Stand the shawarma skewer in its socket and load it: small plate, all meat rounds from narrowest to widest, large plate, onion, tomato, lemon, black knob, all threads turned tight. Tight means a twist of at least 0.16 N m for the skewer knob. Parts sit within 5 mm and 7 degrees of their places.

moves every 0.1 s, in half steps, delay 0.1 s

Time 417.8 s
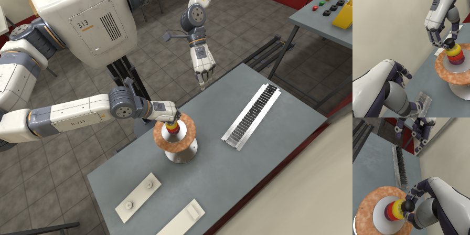C561 R474638320500600500598500519022t514528624i525565625m506565625r490542557l479541552e374574287 L506628354502599486478514597038t515490624i515417625m507456574r490459566l479461560e533551453

R500500500500580500500t504521494i498489497m500489496r500502499
R502500500500590500500t504521493
R504500501500600500500
R504500501500610500500e585512522
R502500500500614502500
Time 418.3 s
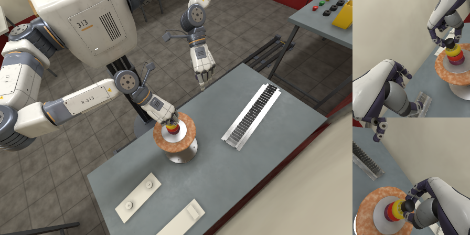C561 R474638320501600501583500444021t514528624i525565625m507565625r490543556l478542551e381577288 L506628354503599486478514597038t515490624i515417625m507456574r490459566l479461560e533551453

R502500500500618502500
R502500502500616502500e602508548
R502502502500614502500e601474554
R502502500499614504500e596442561
R502500500499616504500e583434562
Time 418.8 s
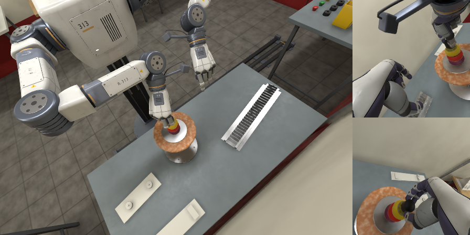C561 R474638320501600500496500400021t514528624i525565625m507565625r490543556l478542551e406578298 L506628354503599486478514597038t515490624i515417625m507456574r490459566l479461560e533551454

R502500500500616502500e563472552
R502500500502594500500t505521493e537524530
R500500498502564500500
R498500498502534500500
hold
